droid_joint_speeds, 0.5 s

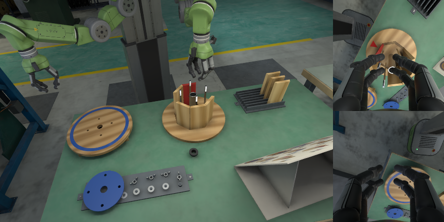R joints 75 -28 82 60 117 151 -54, 175 -557 211, 0 0 -100, -10 99 0, 24, tips 19 -20 147, 18 20 146, -18 20 147, -18 -20 146. L joints -21 -18 79 51 121 147 -22, 461 52 213, -1 0 -100, 96 30 -1, 17, tips 19 16 146, 18 -16 146, -18 -16 146, -18 16 146. Torso joints 806. Base. Camera 1041 -330 660, -68 25 -68, 42 90 -9

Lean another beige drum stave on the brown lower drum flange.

[0.00, 0.00, 0.00, 0.00, 0.00, 0.00, 0.00, 0.81, 0.000, 0.000, 0.000, 0.000, 0.000, 0.000, 0.000, 0.000, 0.000, 0.000, 0.000, 0.000, 0.64, 0.33, -0.15, -0.33, 0.24, -0.29, -0.85, 0.87, 0.000, 0.000, 0.000, 0.000, 0.000, 0.000, 0.000, 0.000, 0.000, 0.000, 0.000, 0.000, 0.000, 0.000, 0.000, 0.000]
